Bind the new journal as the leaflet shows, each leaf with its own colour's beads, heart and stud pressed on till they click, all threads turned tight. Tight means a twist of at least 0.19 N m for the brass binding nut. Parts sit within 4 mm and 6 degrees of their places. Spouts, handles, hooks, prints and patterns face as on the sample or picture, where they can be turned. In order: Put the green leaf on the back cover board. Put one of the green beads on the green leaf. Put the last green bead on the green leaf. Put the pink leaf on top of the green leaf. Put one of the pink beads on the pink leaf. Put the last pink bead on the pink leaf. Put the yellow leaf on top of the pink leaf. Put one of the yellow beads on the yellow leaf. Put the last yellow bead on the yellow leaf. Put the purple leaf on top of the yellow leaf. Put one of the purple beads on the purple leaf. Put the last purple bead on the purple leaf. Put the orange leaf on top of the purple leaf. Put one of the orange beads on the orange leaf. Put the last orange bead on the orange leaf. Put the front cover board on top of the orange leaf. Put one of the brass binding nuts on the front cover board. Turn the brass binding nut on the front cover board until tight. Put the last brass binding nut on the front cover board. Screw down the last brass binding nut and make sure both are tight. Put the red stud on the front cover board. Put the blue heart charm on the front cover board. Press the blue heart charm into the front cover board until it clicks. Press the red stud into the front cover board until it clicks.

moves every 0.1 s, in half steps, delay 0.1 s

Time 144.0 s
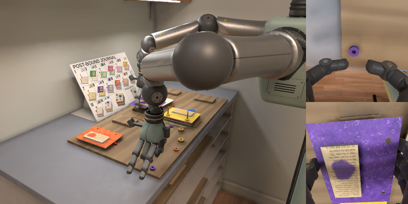C522 R488614528501600500549500587111t500434645i523564647m500563647r477563646e562518530 L499618410500600502552498585023t500522629i523398629m500481631r477397629e520522345

hold
hold
R506490500500508500500 L503510500499498499500t500502500m500498500
R506484500499518501500 L501524501
R506478500499528501500 L501530501500500500500m500498500
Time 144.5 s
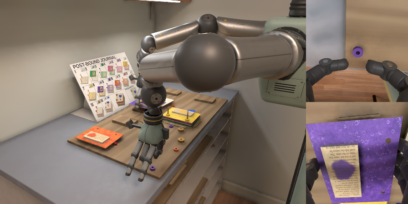C522 R489613528500600500552500585111t500434645i523564647m500563647r477563646e562518531 L499620410501600501551499586025t500522629i523398629m500480631r477397629e519522346

R510476499500534500500 L503528500
R513474496500538500500 L504522501
R518476496500538500500 L504514501
R521478496500538500500 L503506500
R523480494500538500500
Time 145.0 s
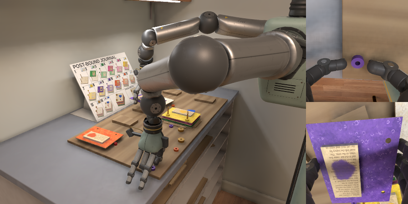C522 R491607528500600499577500563111t500434645i523564647m500563647r477563646e564515536 L499626411501600501552499586027t500523629i523398629m500478631r477397629e518524347

R523486494500538500500e510490518 L501498501
R520490494500538500500e508488514 Le500506503
R520490494500538500500e507490510
R521492493500538500500e508490511
R524492493500538500500e508488511
